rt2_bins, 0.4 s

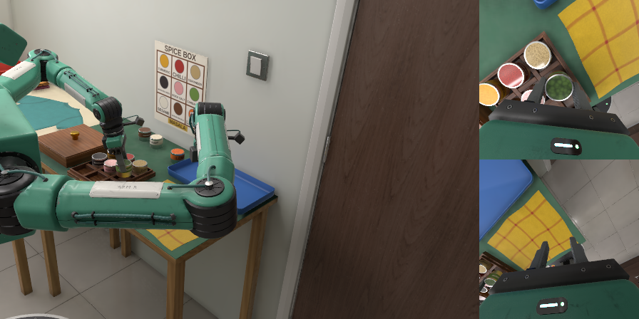R 567 -200 178, -1 0 -100, -27 -96 0, 44. L 478 173 75, 19 -11 -97, -48 -88 1, 53. Camera -32 -1078 814, 56 69 -46, 80 -59 10

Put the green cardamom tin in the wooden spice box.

0 128 128 128 128 128 128 154 129 129 127 128 128 128 156
